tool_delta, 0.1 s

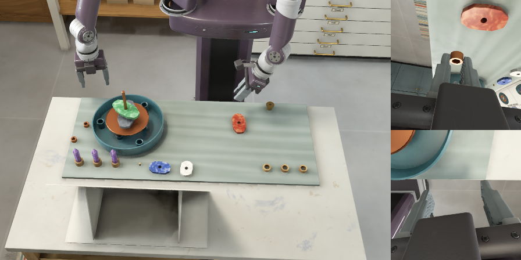R -332 1108 1077, 1 100 -1, -99 0 -16, 73. L 169 1108 1024, -46 89 2, -3 1 -100, 19. Base. Camera 1972, 1 79 62, 100 -2 0

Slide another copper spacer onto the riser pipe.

R483514504499499510501 L442512510500498500481 B500500500
